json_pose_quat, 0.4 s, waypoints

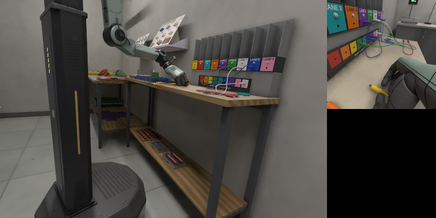R 549 -138 848, 48 -12 -87, -25 -97 0, 9, tips 23 36 128, 23 77 130, 8 52 89, -13 49 80. Base. Camera -310 -827 934, 69 69 -23, 72 -69 7
{"arm": {"position": [0.549, -0.138, 0.848], "rotation": [0.031, 0.958, -0.123, 0.257], "gripper": 0.009, "thumb": [0.023, 0.036, 0.128], "index": [0.023, 0.077, 0.130], "middle": [0.008, 0.052, 0.089], "ring": [-0.013, 0.049, 0.080]}, "base": [0.000, 0.000, 0.000]}

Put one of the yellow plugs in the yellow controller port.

{"arm": {"position": [0.549, -0.136, 0.846], "rotation": [0.032, 0.958, -0.124, 0.257], "gripper": 0.005, "thumb": [0.022, 0.040, 0.128], "index": [0.024, 0.073, 0.130]}}
